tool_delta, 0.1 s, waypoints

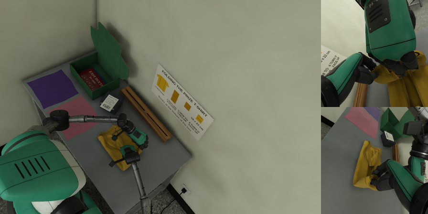R 78 1405 554, 16 98 -7, -36 12 93, 0, tips 14 44 122, 21 57 126, 4 56 125, -13 51 122, -28 53 109. L 155 1402 632, 24 97 -1, -82 21 54, 0, tips 17 -44 122, 21 -59 126, 4 -59 125, -12 -54 122, -27 -55 109. Base. Camera 1534, 16 82 54, 98 -19 0

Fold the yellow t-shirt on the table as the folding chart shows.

R533598473509500500500t503513495i499490496m500495498r500500500l500501500 L468598473513500500499t503475487i499518493m500510495r500502499l500500500 B500501500
